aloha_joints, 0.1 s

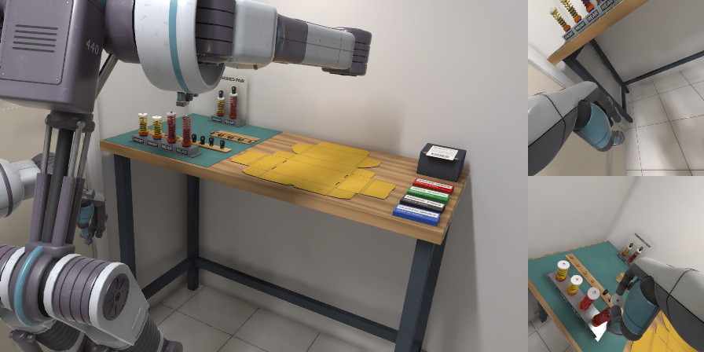R joints 105 36 -88 131 44 -94 91, 581 5 1005, 1 0 -100, 100 3 1, 12, tips 24 34 133, 26 79 136, 9 55 81. L joints -22 25 -17 140 -16 -58 36, 273 169 688, 0 0 -100, -100 0 0, 20, tips 22 -38 153, 30 -78 154, 6 -78 154. Torso joints 473. Base. Camera -753 -479 1333, 92 16 -36, 19 -98 6
[-0.385, 0.442, -0.294, 2.451, -0.284, -1.015, 0.627, 0.17, 0.022, -0.038, 0.153, 0.030, -0.078, 0.154, 0.006, -0.078, 0.154, 1.825, 0.626, -1.539, 2.288, 0.773, -1.632, 1.593, 0.10, 0.024, 0.034, 0.133, 0.026, 0.079, 0.136, 0.009, 0.055, 0.081, 0.473, 0.000, 0.000, 0.000]

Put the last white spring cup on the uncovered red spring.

[-0.385, 0.442, -0.294, 2.451, -0.284, -1.016, 0.627, 0.17, 0.022, -0.038, 0.153, 0.030, -0.078, 0.155, 0.006, -0.079, 0.154, 1.826, 0.641, -1.538, 2.307, 0.786, -1.645, 1.598, 0.07, 0.024, 0.036, 0.132, 0.027, 0.075, 0.134, 0.009, 0.054, 0.082, 0.473, 0.000, 0.000, 0.000]
